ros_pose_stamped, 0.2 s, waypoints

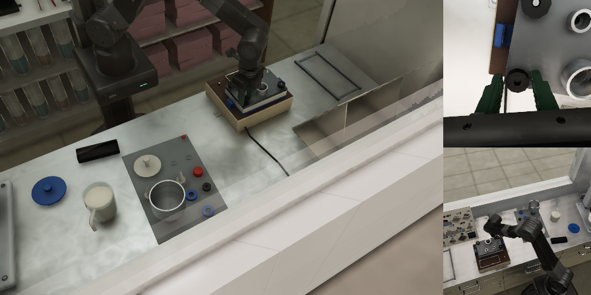R 532 294 133, 0 0 -100, -29 96 0, 35. Base. Camera 1285 -295 1099, -50 34 -80, 52 85 3
pose: {position: {x: 0.5324, y: 0.2936, z: 0.1325}, orientation: {x: 0.147, y: -0.989, z: 0.002, w: 0.002}}
gripper: {position: 0.0349}
base: {forward: 0.0000, left: 0.0000, turn_left: 0.000}

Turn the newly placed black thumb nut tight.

pose: {position: {x: 0.5323, y: 0.2937, z: 0.1326}, orientation: {x: 0.146, y: -0.989, z: 0.002, w: 0.002}}
gripper: {position: 0.0000}
base: {forward: 0.0000, left: -0.0001, turn_left: 0.000}
